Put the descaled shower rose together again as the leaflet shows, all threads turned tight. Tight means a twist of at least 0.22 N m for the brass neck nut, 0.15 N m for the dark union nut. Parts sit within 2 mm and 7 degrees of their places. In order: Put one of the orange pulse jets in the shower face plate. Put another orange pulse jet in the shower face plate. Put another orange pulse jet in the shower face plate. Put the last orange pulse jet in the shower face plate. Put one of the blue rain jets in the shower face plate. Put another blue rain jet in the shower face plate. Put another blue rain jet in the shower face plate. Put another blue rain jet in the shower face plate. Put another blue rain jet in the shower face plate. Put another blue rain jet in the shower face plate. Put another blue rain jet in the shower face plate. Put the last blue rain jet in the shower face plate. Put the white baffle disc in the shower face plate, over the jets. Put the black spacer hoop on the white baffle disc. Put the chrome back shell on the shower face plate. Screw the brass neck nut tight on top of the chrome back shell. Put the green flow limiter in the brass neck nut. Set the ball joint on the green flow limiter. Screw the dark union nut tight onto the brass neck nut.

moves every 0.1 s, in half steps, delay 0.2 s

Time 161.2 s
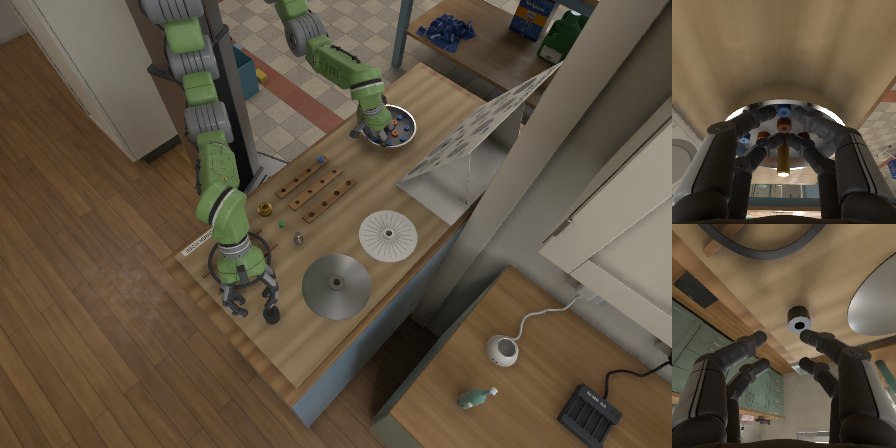C560 R455712326514591460595500532036t518474646i518526647m482526647r482474647e424678421 L530726460523594525426500567018t518517647i518483647m482493647r482511647e475681510

L498474502t500499500
L492464499500502500500
L484464496500506500500
L468472485500522500500
L449488474500538500500
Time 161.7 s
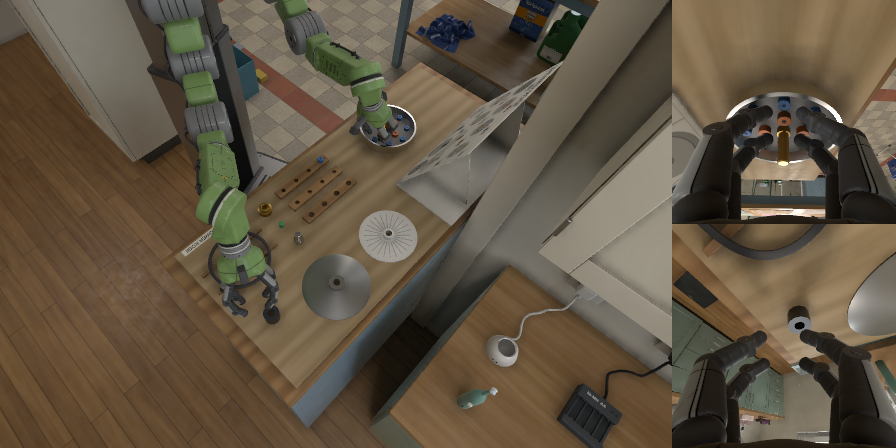C560 R455712326514591460595500532036t518474646i518526647m482526647r482474647e424678421 L529721460523594525427500568025t518520647i518479647m482479647r482521647e475679509

L436498467500556500500
L431500462500568500500
L429502459500574500500
L429502459500576500500
L429504461500576500500
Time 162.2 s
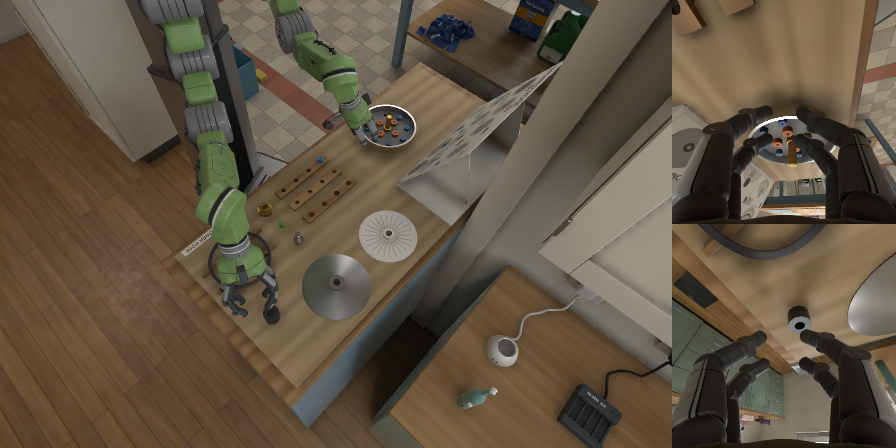C560 R455712326514591460595500532036t518474646i518526647m482526647r482474647e424678421 L516718452531594514458500591025t518520647i518479647m482479647r482521647e467681511

L427504461500572502500
L429504461500564502500
L436506467500552500500
L455516477500534500500
L473522488498518502500
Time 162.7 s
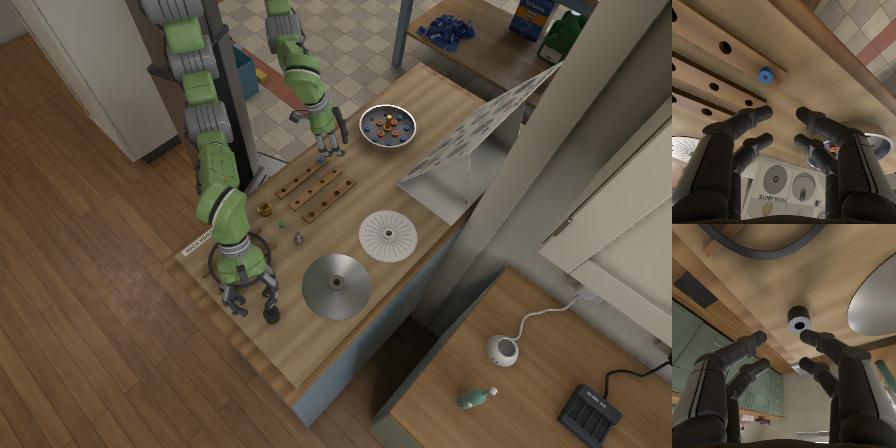C560 R455712326514591460595500532036t518474646i518526647m482526647r482474647e424678421 L497719440533594492523500597025t518520647i518479647m482479647r482521647e459686516

L488516496
hold
L499500504500500500500
hold
hold
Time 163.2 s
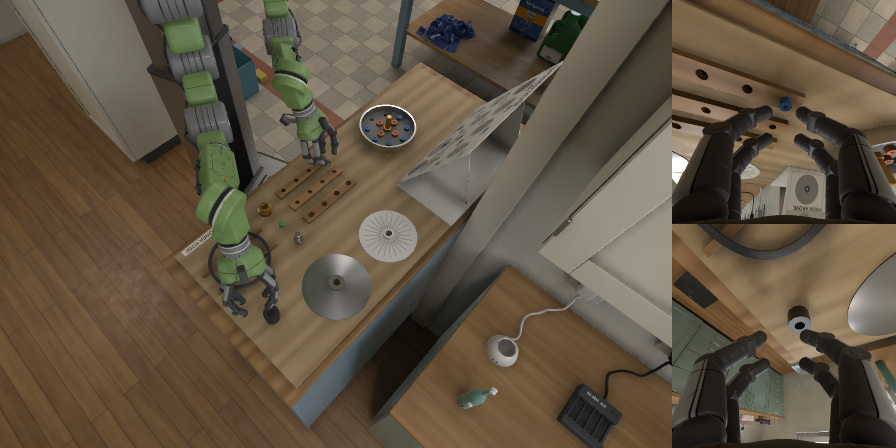C560 R455712326514591460595500532036t518474646i518526647m482526647r482474647e424678421 L491723436531594486539500592025t518520647i518479647m482479647r482521647e457688517

L500508502
L501516504
L501516504
L499510504
hold
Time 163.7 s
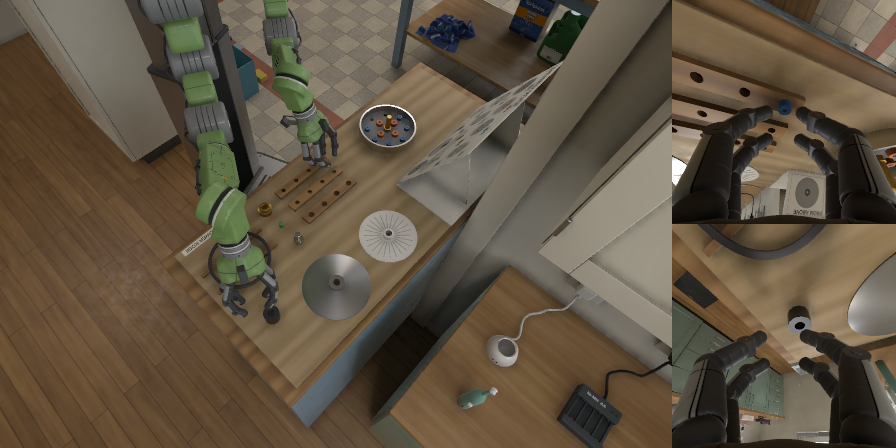C560 R455712326514591460595500532036t518474646i518526647m482526647r482474647e424678421 L491725436531594486540500592025t518520647i518479647m482479647r482521647e457689517

L497502504
hold
Lm500500499
Lt500497500i500503500m500505499r500496499
L500500502t500495500i500505500m500506500r500494500
Lt500495500m500505500
Lt500495500i500505500m500505500r500495500
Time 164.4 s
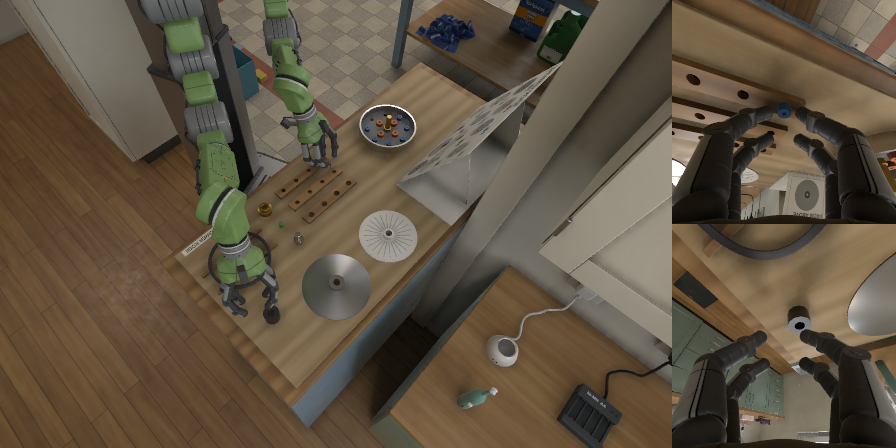C560 R455712326514591460595500532036t518474646i518526647m482526647r482474647e424678421 L491726436531594486539500592023t518519647i518480647m482481647r482519647e457689518

Lt500495500i500505500m500506500r500494500
Lt500495500i500505500r500494500
Lt500500499i500501500m500506500r500494500
Lt500500499m500506499r500494499
Lm500506499r500494499
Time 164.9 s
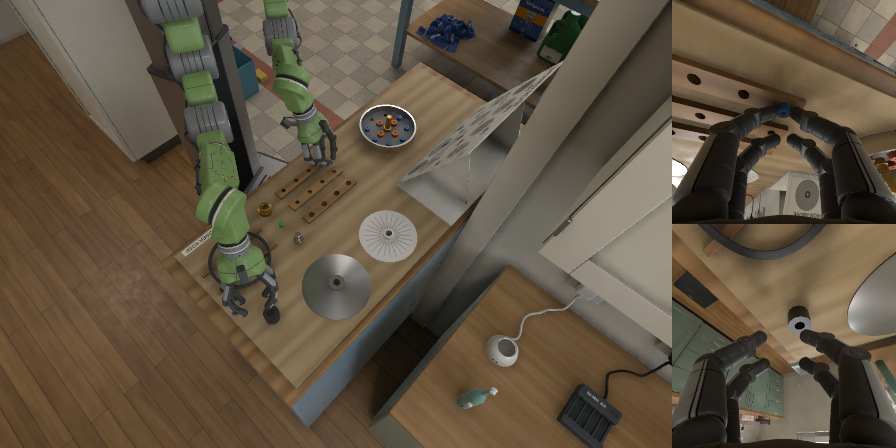C560 R455712326514591460595500532036t518474646i518526647m482526647r482474647e424678421 L491726436531594486540500592013t518513647i518484647m482489647r482511647e457689518

Lt500495499i500506498m500503498r500496498
Lt500492497i500511496m500507496r500492496
Lt500489496i500516494m500512494r500488494
hold
Lm500511495
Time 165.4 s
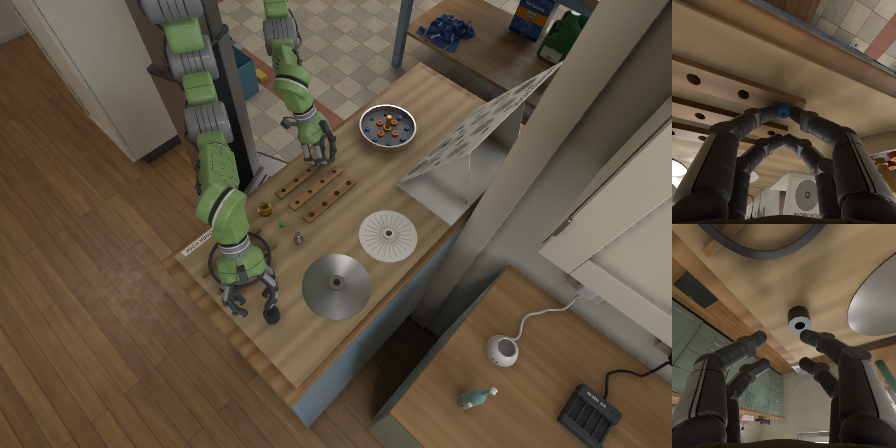C560 R455712326514591460595500532036t518474646i518526647m482526647r482474647e424678421 L491726436531594486540500592011t518512646i518485647m482494646r482506646e457689518

L497502504
hold
hold
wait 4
L499500504
L499498504
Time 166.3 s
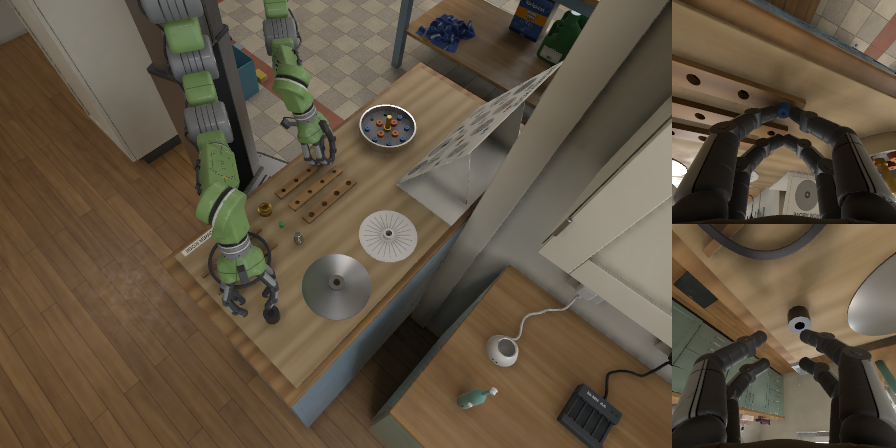C560 R455712326514591460595500532036t518474646i518526647m482526647r482474647e424678421 L491726436531594486539500592010t518512646i518486647m482494645r482505646e457689518

L500494502
L500490502t500492497i500513496m500509496r500491496
L500484502t500495498i500508497m500505498r500495498
L498484502t500496498i500507497m500503498r500496498
L498480502
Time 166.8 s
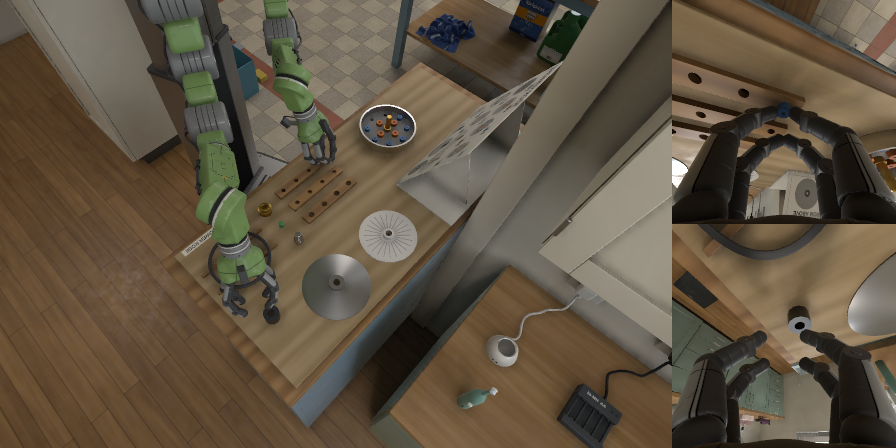C560 R455712326514591460595500532036t518474646i518526647m482526647r482474647e424678421 L491725437531594486540500592011t518512647i518486647m482494645r482506646e457689518

L499476504m500504498
L508470511500502500500i500507498
L519470523500504500500
L538474544500508500500
L557480565500512500500
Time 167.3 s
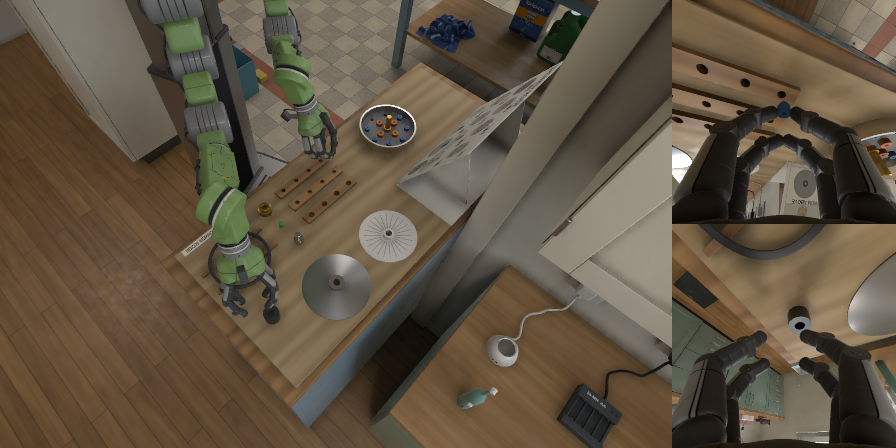C560 R455712325514591460595500532036t518474646i518526647m482526647r482474647e424678421 L492719438531594486541500591012t518513646i518485647m482493645r482506646e457687517

L573482579500518500500t500495498i500508497
L581480586500524500500t500494498i500509497m500506498r500494498
L584480591500526498500t500493498i500511496m500508497r500493497e513498550
L584480591502524498500t500492497i500512495m500509496r500492496e512494544
Re501506496 L577482584502520498500t500491497i500513495m500510496r500490496e512492532
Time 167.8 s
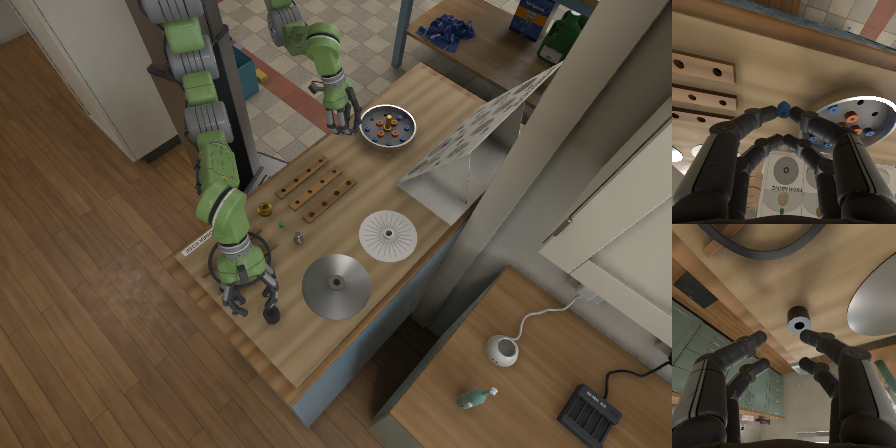C560 R455712326514591460595500532036t518474646i518526647m482526647r482474647e424678421 L509714456528594481555501584011t518513646i518485647m482493646r482506646e460689529

L568484574500516500500t500490496i500514494m500511495r500489495e513494524
L552486558500512500500e512494514
L536488542t500492496i500512495m500509496r500491495e511494508
Re500502500 L517496523502502498500t500495498i500508497m500505498r500495498e503496505
L505498509i500507498m500503499r500497499
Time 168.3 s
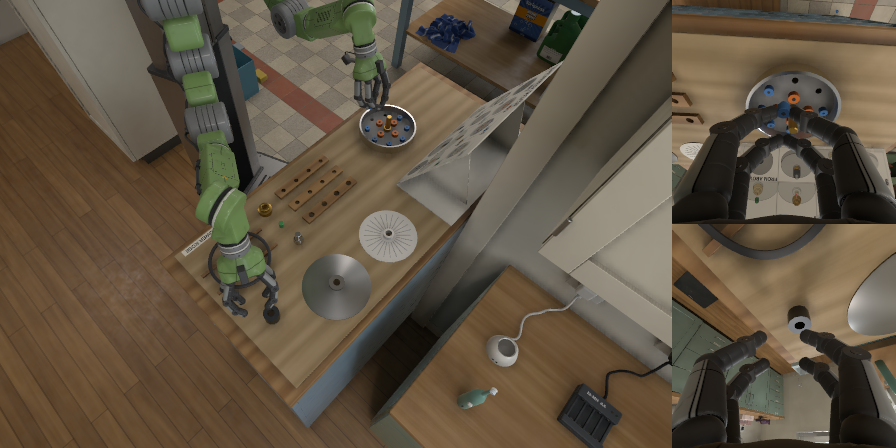C560 R455712326514591460595500532036t518474646i518526647m482526647r482474647e424678421 L527709474525594476567501574011t518512647i518486646m482494645r482505646e464687537

hold
Lr500496498
L500504502t500495498m500504498
L499522504
L501542506
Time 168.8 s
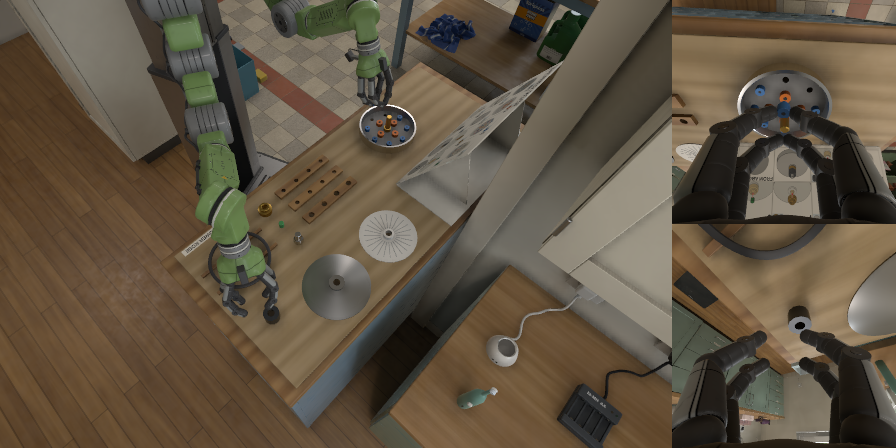C560 R455712325514591460595500532036t518474646i518526647m482526647r482474647e424679421 L529709476525594477567500574012t518513647i518485647m482493646r482506646e464687538

L499558506
L499562504
L499552504
L499536504
L498518502
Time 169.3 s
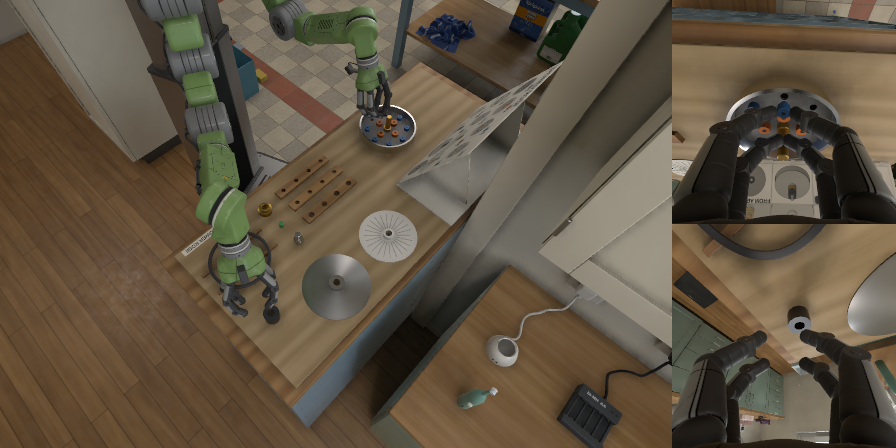C560 R455712326514591460595500532036t518474646i518526647m482526647r482474647e424679421 L529722476525594478567500574012t518513647i518485647m482493646r482506646e462691540

hold
hold
hold
R484496498500502500500 L499500504t500498499i500504499m500502499r500498499
R469494493502506500500 Lt500499500i500501500m500501500r500499500
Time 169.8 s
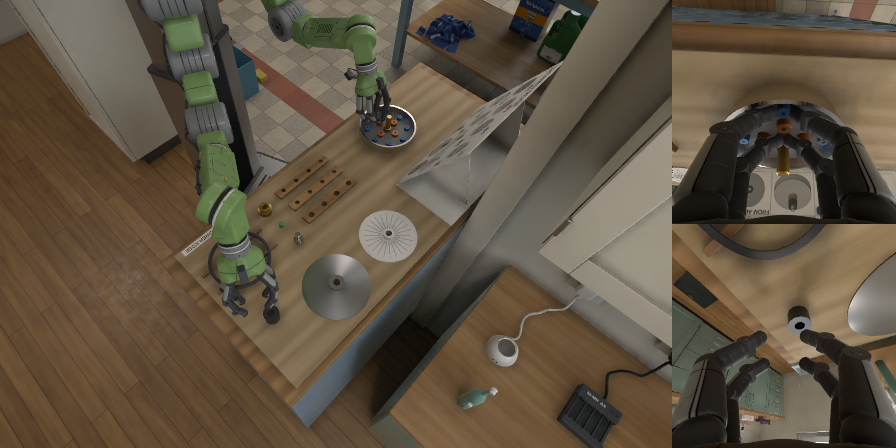C560 R455712326514591460595500532036t518474646i518526647m482526647r482474647e424679421 L529726476525594477567500574012t518513647i518485647m482493646r482506646e461693541

R451494489504508501500 Lt500501500i500499500m500499500r500501500
R439494487504510501500 Lt500502500i500498500m500498500r500502500
R425492487504514503500 Lt500502500i500498500m500497500r500503500
R417490488504516503500 Lt500503500i500497500m500497500r500503500
R412490491506516501500 L500500502t500507499i500493499m500489500r500512500
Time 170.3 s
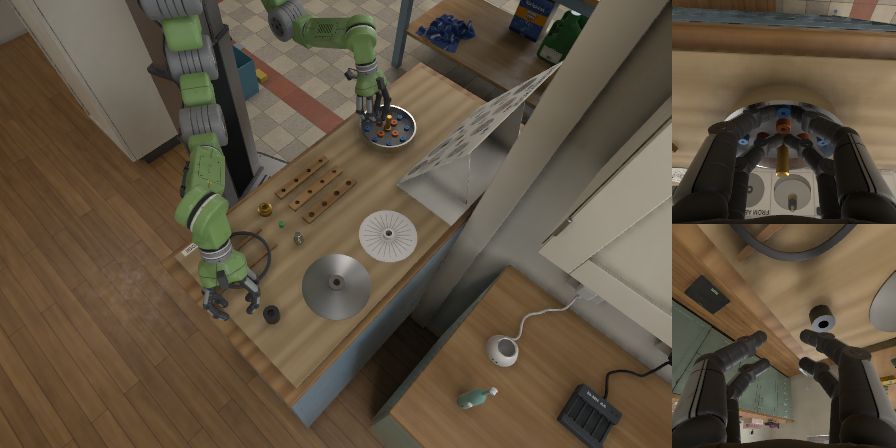C560 R446711323511592461596500527036t518474646i518526647m482526647r482474647e421677419 L529726477525594477567500574015t518514647i518484647m482492646r482507646e460693542

R409492497506514501500 L500498502t500505499
R409492501506514501500 L498486502t500503500i500494500m500491501
R408492507506516501500 L499474504i500495501r500504501
R409492511506516501500 L507462509i500499500
R411492515506516503500 L518458517500502500500i500502500r500501500
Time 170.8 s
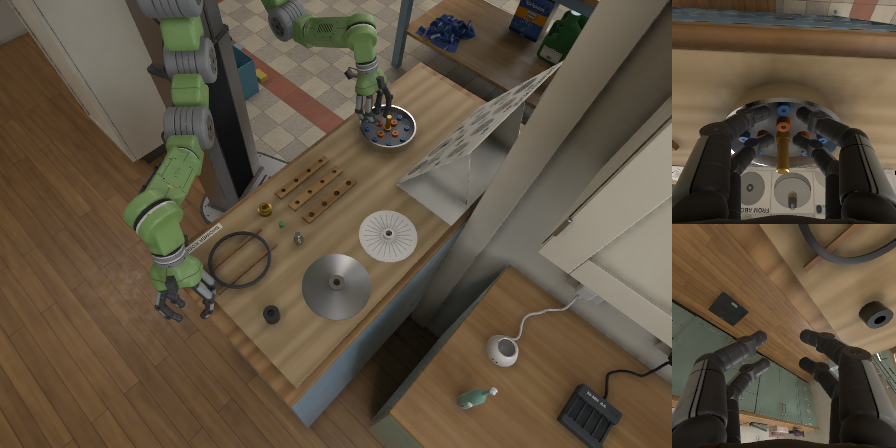C560 R420709321505594465599499512036t518474646i518526647m482526647r482474647e414676416 L529724476525594477567500574028t518521646i518477647m482480646r482519646e461692541

R412494520506516503500 L540470534502506502500i500503500
R412494524506516501500 L559486551501508504500
R413494530506516501500 L566496560503510505500
R416494534508516501500 L562500563504512503500i500501500
R418494539508516499500 L549500570504512503500
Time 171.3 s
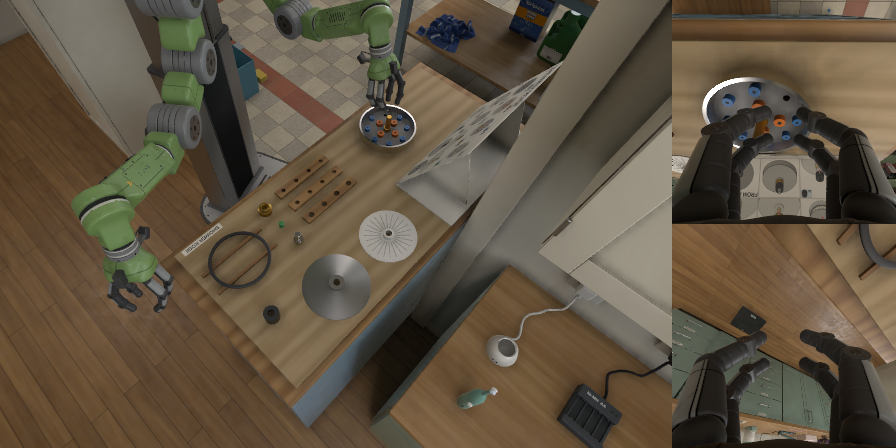C560 R396708325500595470600499498036t518474646i518526647m482526647r482474647e406674416 L538717484522595477571501571027t518521647i518478647m482479647r482520646e466689540

R417494543506516499500 L534498576506512503500
R420496549506516499500 L518498583506514503500
R424494552506516501500 L507500592506514503500
R427496556506516501500 L497502603507516505500
R431496561506518499500 L486502611509518505500
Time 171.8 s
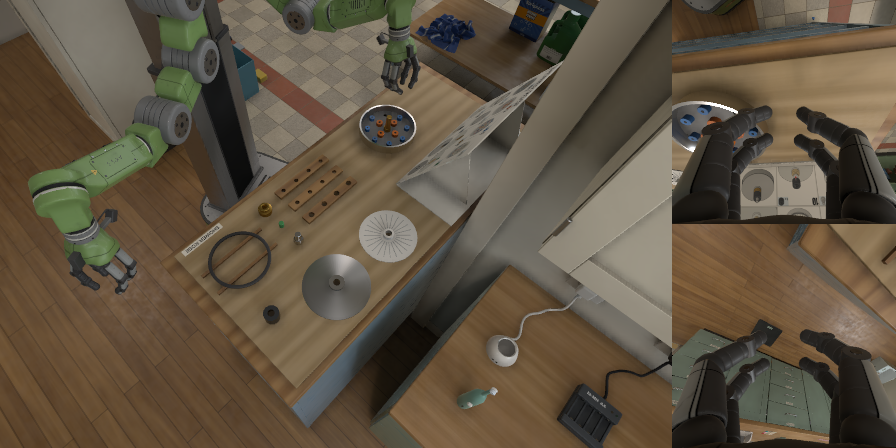C560 R375707336497597476599499483036t518474646i518526647m482526647r482474647e399674420 L548717504517596478579500561026t518521647i518479647m482479647r482520646e471686543

R434496565508518499500 L475500618509520505500
R438496566508516499500 L468500621510520503500
R444498569506516499500 L464502622510520503500
R448500569506516499500 L463502618509518505500
R459498563506514499500 L464502608507516505500
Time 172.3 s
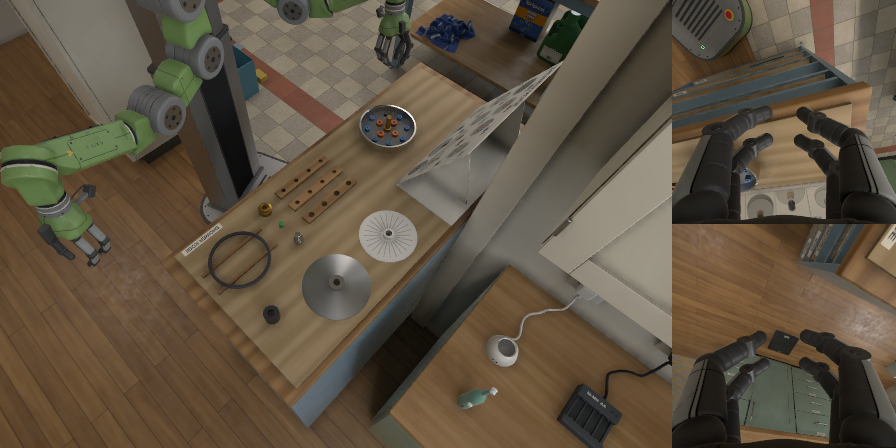C560 R358706353494598482595500468036t518474646i518526647m482526647r482474647e394673427 L543718534510598482588500547026t518521647i518479647m482479647r482520646e466683550

R468498554506510499500 L470502595508512503500
R478500541504508499500 L480506568
R486500528502506498500 L488510543504504501500
R494498515 L495510521
R499498506
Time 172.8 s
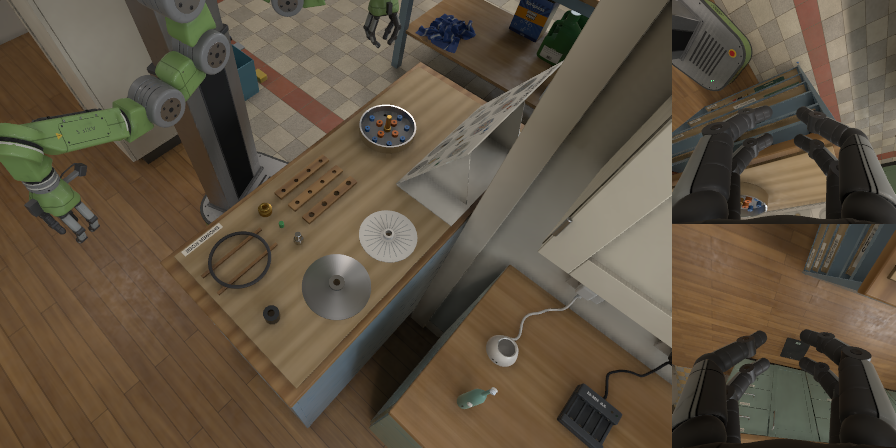C560 R348707367494599486591499459036t518474646i518526647m482526647r482474647e392673434 L535719557506599486593500538026t518521647i518479647m482479647r482520646e460679553

R500500502
hold
hold
hold
hold
hold
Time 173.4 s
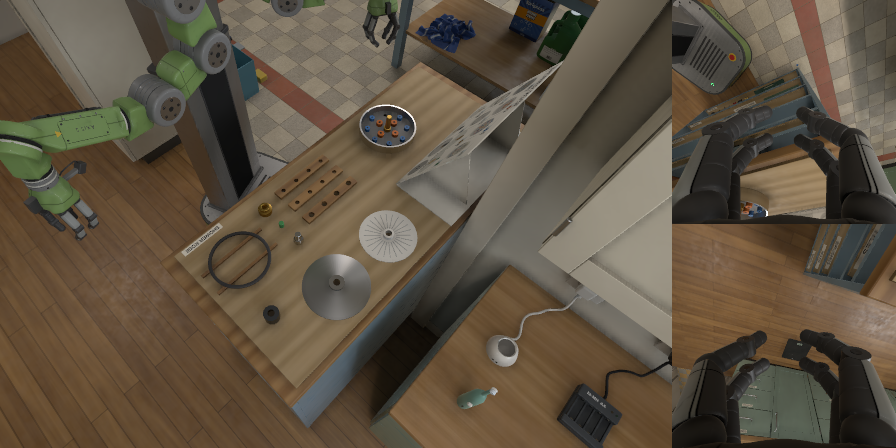C560 R348706368494599487591500458036t518474646i518526647m482526647r482474647e392673435 L535719559506599487593500537026t518521647i518479647m482479647r482520646e459680554

hold
B501503500
B504513500
L500502502 B508528500
Re504488503 Le500490500 B512542500
L510508514 B514551500
B516557500
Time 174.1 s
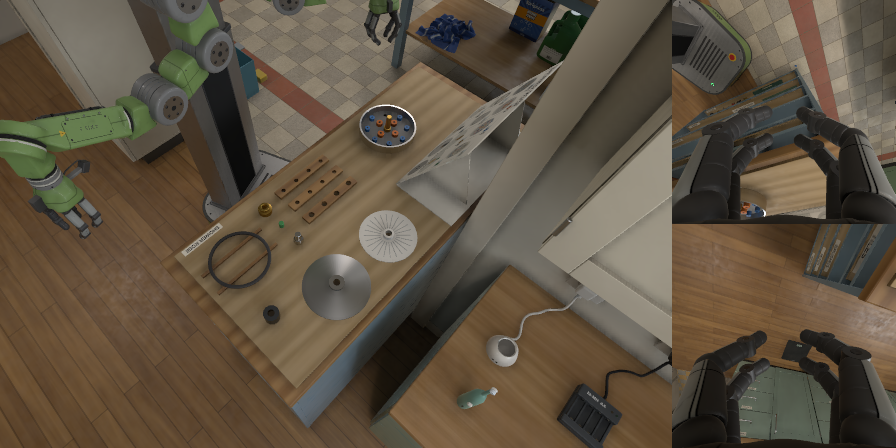C560 R350708371495599488591499458036t518474646i518526647m482526647r482474647e396673439 L537719562506599488593499537026t518521647i518479647m482479647r482520646e463680558

B517559500
B516556500
B513548500
B510538500
B507524500
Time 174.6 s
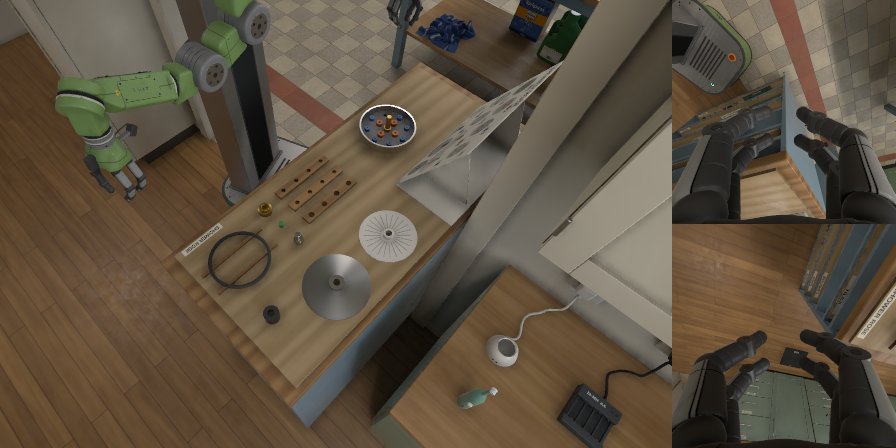C560 R371706397494599487591500458036t518474646i518526647m482526647r482474647e415672463 L558720587505599487593500537026t518521647i518479647m482479647r482520646e482679581

B503510500
hold
hold
hold
hold
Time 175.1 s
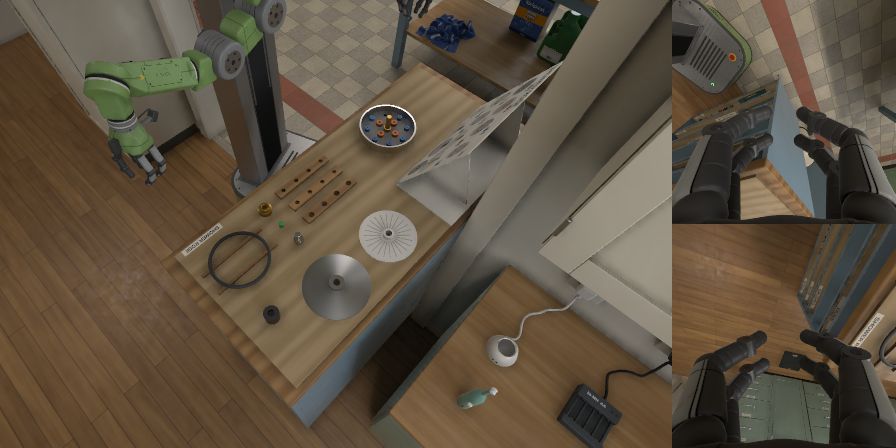C560 R379706406494599487591500458036t518474646i518526647m482526647r482474647e422672472 L565720596505599487593500537026t518521647i518479647m482479647r482520646e489679590

hold
hold
hold
hold
hold
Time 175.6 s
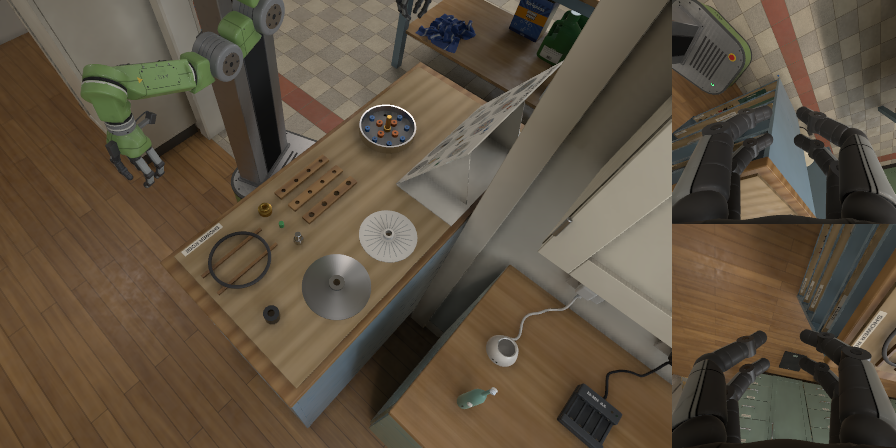C560 R378706405494599487591500458036t518474646i518526647m482526647r482474647e423672472 L565720596505599487593500537026t518521647i518479647m482479647r482520646e489679590

hold
R500502502 L500502502
R502510502e500512500 L502512502e500512500
R502522502e500526500 L502526502e500526500
R500536502e500538500 L500538502e500538500
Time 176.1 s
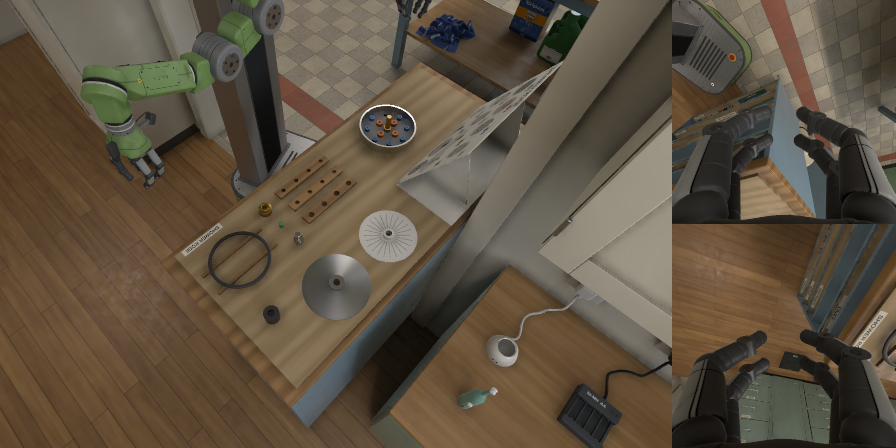C560 R378707405494599487591500458036t518474646i518526647m482526647r482474647e423672472 L565720595506599487593499537026t518521647i518479647m482479647r482520646e489679590

R498546502e500544500 L498548502e498546500
R500554502e502550502 L498554500e498550500
R500552502e502550500 L500552500e500550500
R500548500e500548500 L502548502e500548500
R500544500e500546500 L500544502e500546500
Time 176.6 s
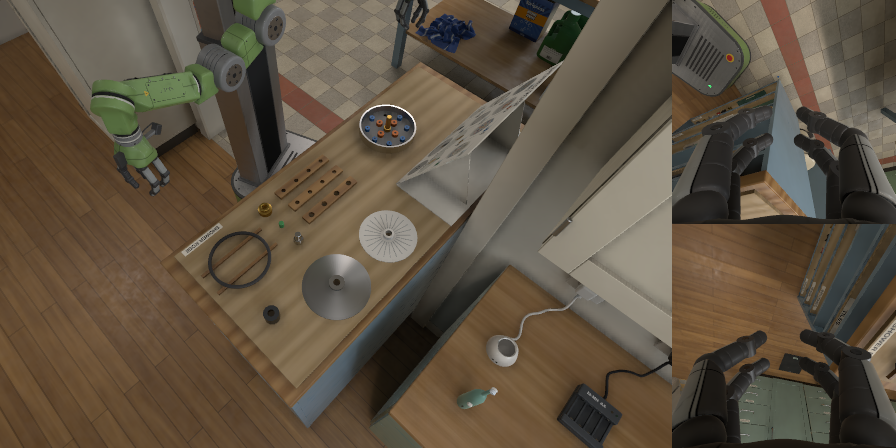C560 R378717405494599487591500458036t518474646i518526647m482526647r482474647e423682472 L565731596505599487593500537026t518521647i518479647m482479647r482520646e489689590

R500544502e500546500 L500546502e500546500
R500546502e500548500 L500548502e500546500
R500546502e500548500 L500548502e500546500
R500544502e500546500 L500544502e500546500
R500542502e500544500 L500544502e500546500
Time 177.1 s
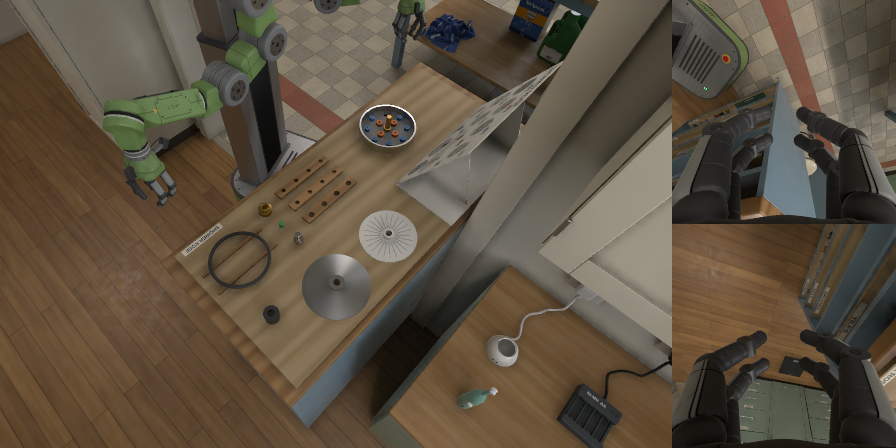C560 R378730405494599487591500458036t518474646i518526647m482526647r482474647e423695472 L565743596505599487593500537026t518521647i518479647m482479647r482520646e489702590

R500542502e500544500 L500544502e500544500
R500540500e500542500 L500540500e500542500
R500532500e500538498 L500532500e502538500
R500520502e498526498 L500520502e502526500
L500508502
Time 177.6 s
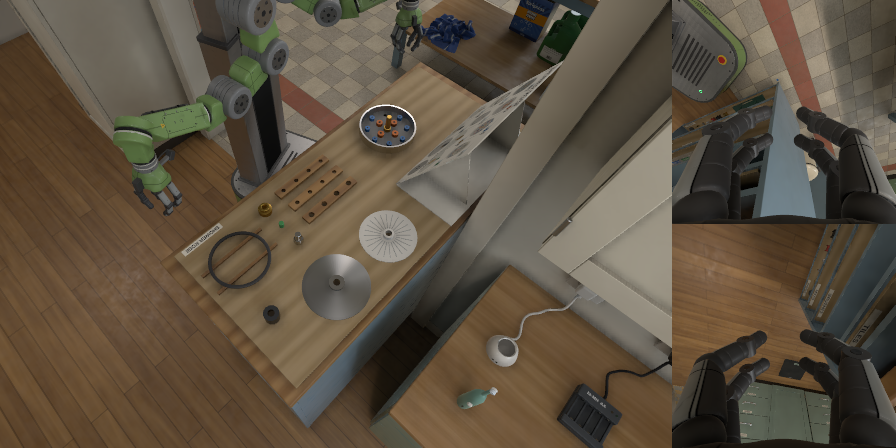C560 R378742405494599487591500458036t518474646i518526647m482526647r482474647e423706472 L565755596506599487593500537026t518521647i518479647m482479647r482520646e489714590

hold
hold
hold
hold
Lt500506500i500497500m500497500r500504500
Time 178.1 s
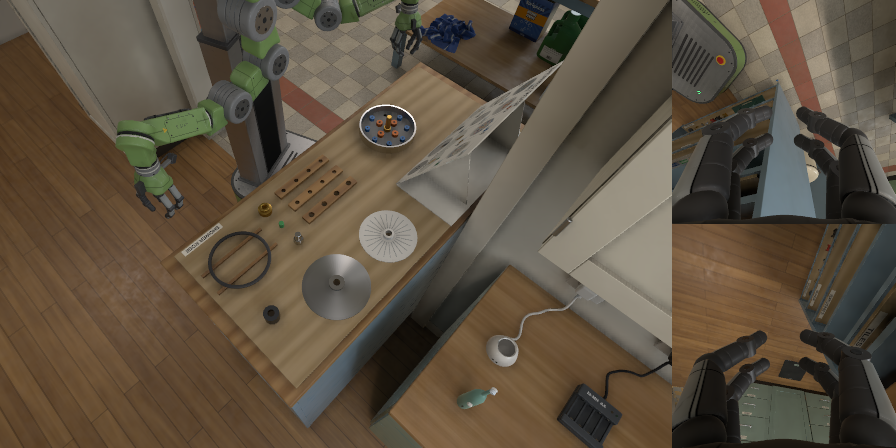C560 R378744405494599487591500458036t518474646i518526647m482526647r482474647e423710472 L565758596506599487593500537026t518521647i518479647m482479647r482520646e489717590

Lt500509501i500494501
Lt500509501i500494501m500497500
Lt500509501i500494501
Lt500509501i500494501
Lt500509501i500494501
Lt500509500i500494501
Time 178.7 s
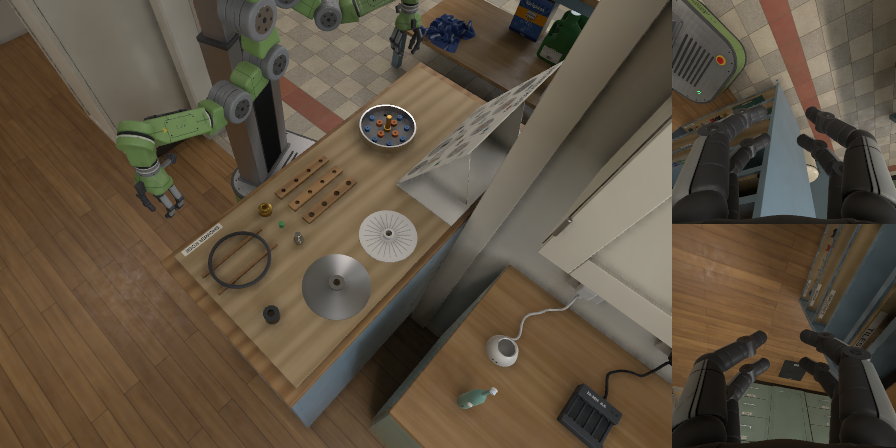C560 R378744405494599487591500458036t518474646i518526647m482526647r482474647e423710472 L565758596506599487593500537045t518533648i518472648m482476647r482524646e489717590

Lt500509500i500494501
Lt500509500i500494501
Lt500509499i500494500
Lt500509499i500494500
Lt500509499i500494500
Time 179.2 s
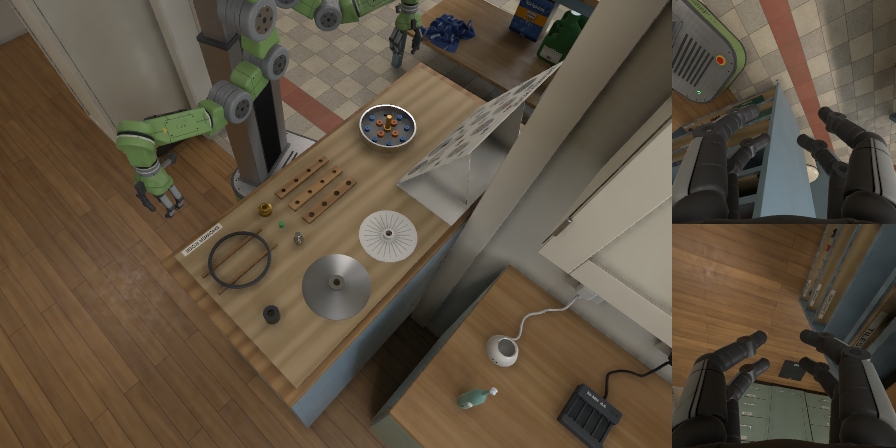C560 R378744405494599487591500458036t518474646i518526647m482526647r482474647e423710472 L565758596506599487593500537069t518548648i518463649m482476647r482524646e489717590

L500504498t500509498i500494500
L498518488t500509498i500494500
L496536475498500500500t500509498i500494500
L494556461t500507499i500494500
L491572448496500499500t500505499i500494499
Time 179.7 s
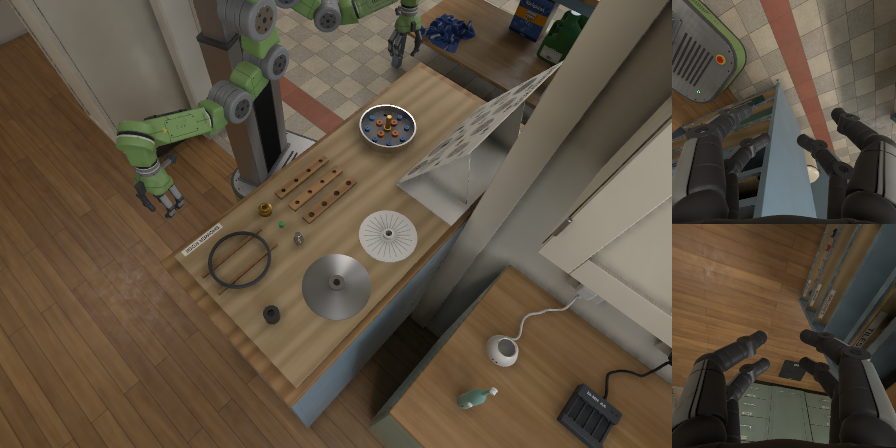C560 R378744405494599487591500458036t518474646i518526647m482526647r482474647e423710472 L564760594505599487593500537092t518562646i518454649m482476647r482524646e488718590

L488584440496500497500t500504499i500494499
L487590435494500497500t500504499i500494499
L489584438i500494499
L490574446496498497500t500503500i500494499
L494556461496498497500i500494499
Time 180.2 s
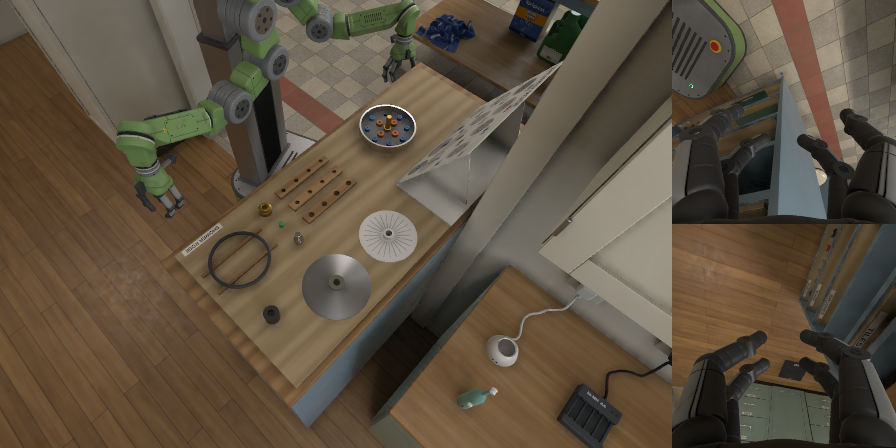C560 R378744405494599487591500458036t518474646i518526647m482526647r482474647e423710472 L562781579506599484593500537109t518570644i518446649m482476647r482524646e482727589

L494540473t500503500i500494499
L498520488t500504499i500494499
L499506496t500504499i500494499
Lt500504499i500494498
Lt500503499i500494498
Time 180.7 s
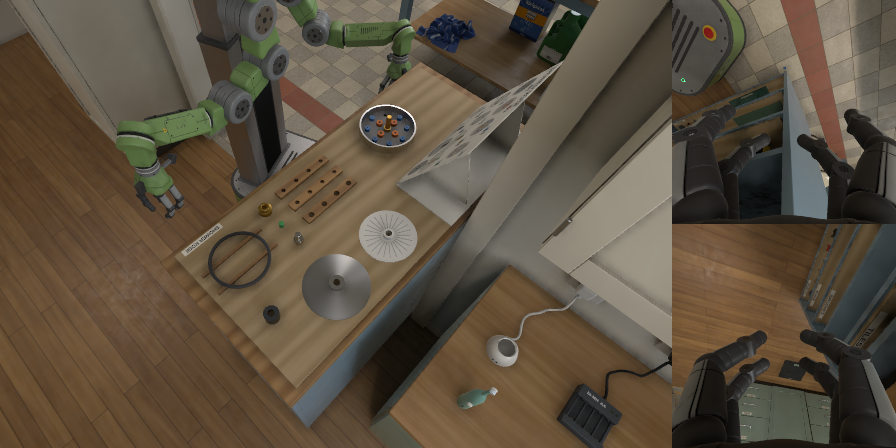C560 R378744405494599487591500458036t518474646i518526647m482526647r482474647e423710472 L561792571507598483593500537123t518575644i518437647m482476647r482524646e480731589

Lt500503499i500494498
Lt500503499i500494498e500508500
Lt500503499i500494498
Lt500503499i500494498
Lt500503499i500494498
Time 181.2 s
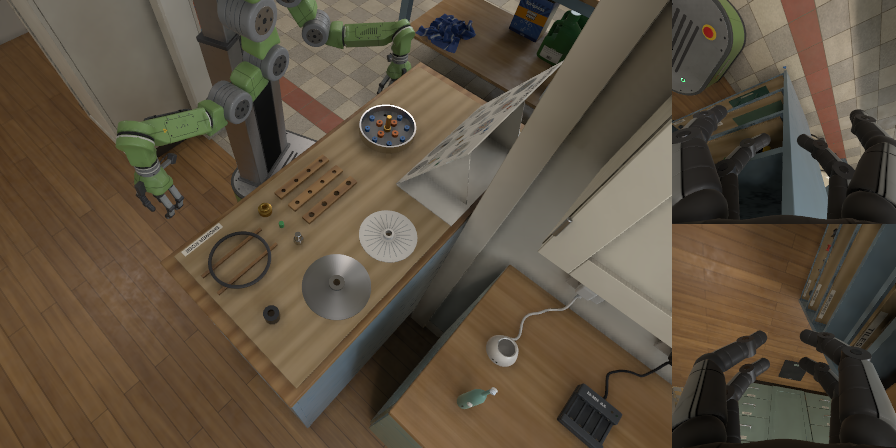C560 R378745405494599487591500458036t518474646i518526647m482526647r482474647e422710472 L560792570507598482593500537126t518581642i518428644m482476647r482524646e479732589

Lt500503499i500494498
Lt500503499i500495498
Lt500503499i500496498
Lt500503498i500496498
Lt500503498
Lt500503499
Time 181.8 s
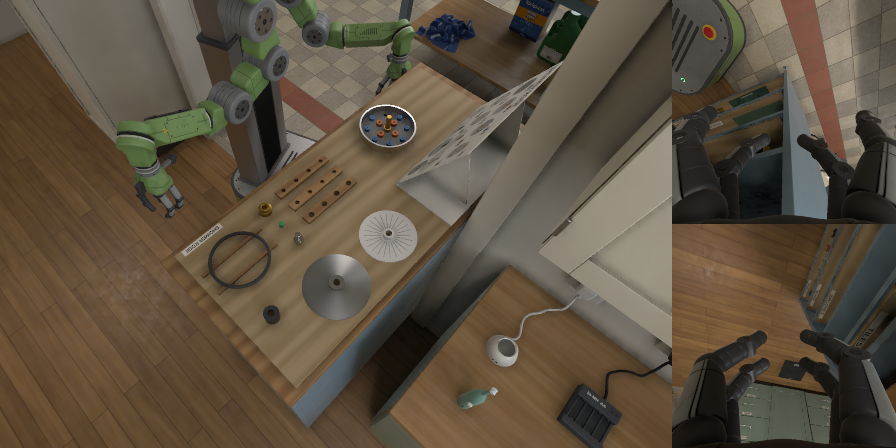C560 R378744405494599487591500458036t518474646i518526647m482526647r482474647e422710472 L561792570507598482593500537126t518586640i518419641m482476647r482524646e480732589

Lt500501500i500498500
Lt500502499
Lt500504498i500498500
R500500500 L500502502t500503498i500497499
R500504500 L500506502t500504498i500496498
R500510502e500512500 L500512502t500505496i500496498e500512500
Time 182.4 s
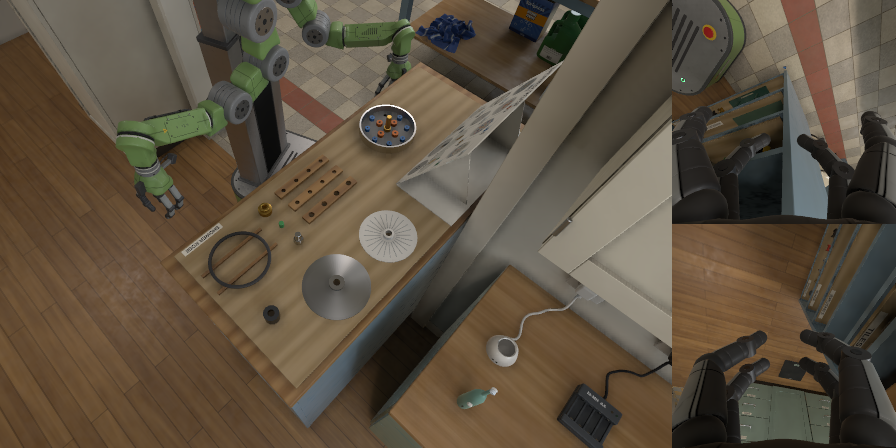C560 R378744405494599487591500458036t518474646i518526647m482526647r482474647e422710472 L561792570507598482593500537126t518592638i518414640m482476647r482524646e480732589

R500516502e500520500 L500518500t500504497i500496498e500520500
R502524502e500526500 L500524500t500504497i500497498e500528500
R500528502e500530500 L502528500t500502499i500497498e502532500
R500536502e500538500 L502536502t500502498i500497498e500538500
R500542502e500542500 L500542502i500498499e500540500
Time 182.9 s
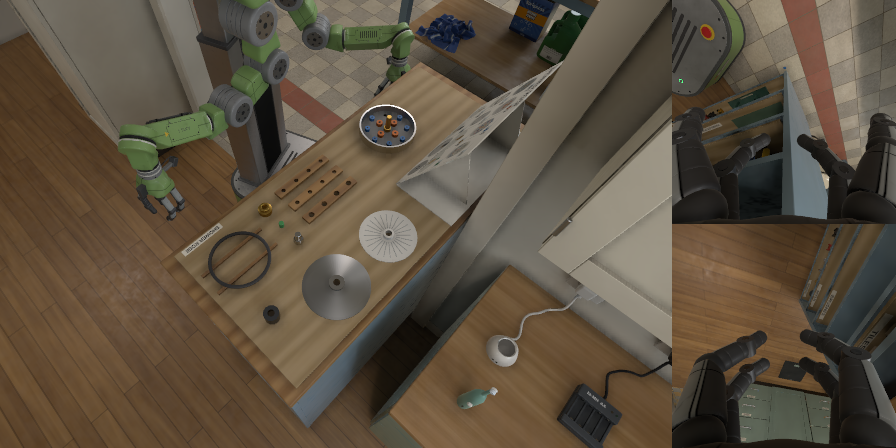C560 R378748405494599487591500458036t518474646i518526647m482526647r482474647e422714472 L560796570507598483593500537126t518598633i518409637m482476647r482524646e480736589

R500548500e502546500 L500550502e500542500
R500550500e502548502 L500552500t500499501i500498499e500544500
R500546502e500546500 L500548500t500498502e500546500
R500544502e500546500 L500544502e500546500
R500544502e500546500 L500544502t500501500e500546500
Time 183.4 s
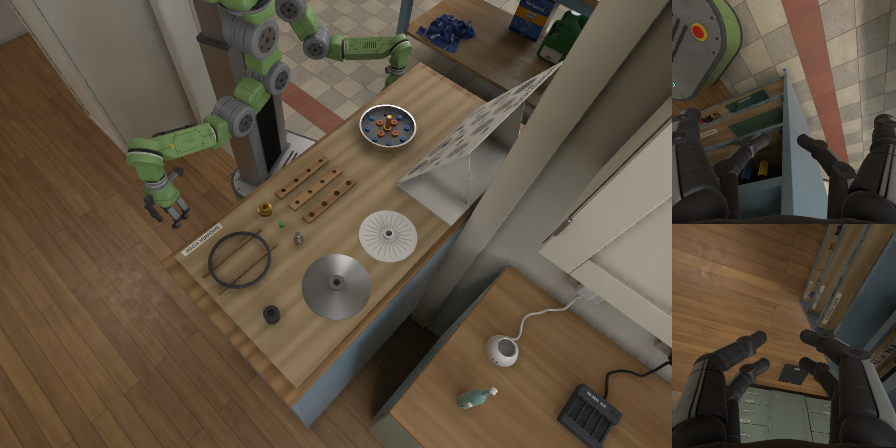C560 R378760405494599487591500458036t518474646i518526647m482526647r482474647e423725472 L561808571507598483593500537126t518600631i518405635m482476647r482524646e480747589

R500546502e500546500 L500546502t500502498e500546500
R500544502e500546500 L500546500e500546500
R500544502e500546500 L500546500e500546500
R500542500e500544500 L500544500t500499501e500546500
R500544500e500544500 L500544502t500498502e500544500
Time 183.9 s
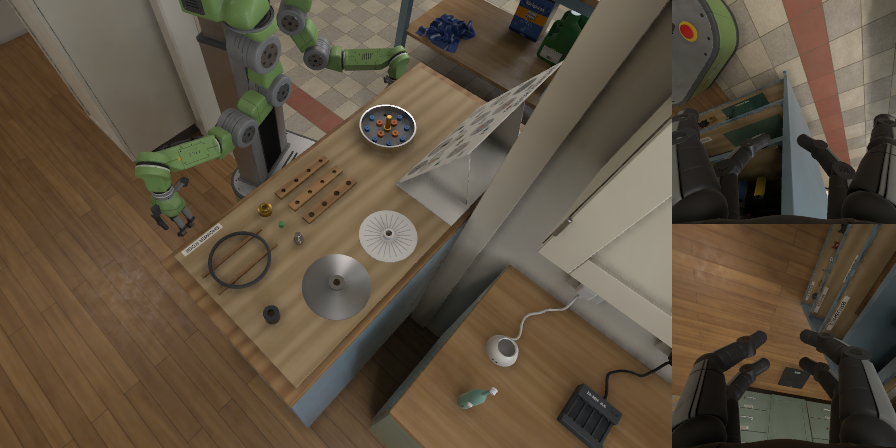C560 R378771405494599487591500458036t518474646i518526647m482526647r482474647e423738472 L561819571507598483593500537126t518600632i518404634m482476647r482524646e480759589

R500542502e500544500 L500542502e500544500
R500542502e500544500 L500544502t500501500e500544500
R500544502e500546500 L500546500t500502498e500544500
R500544502e500544500 L500544500e500544500
R500540500e500542500 L500542500e500544500
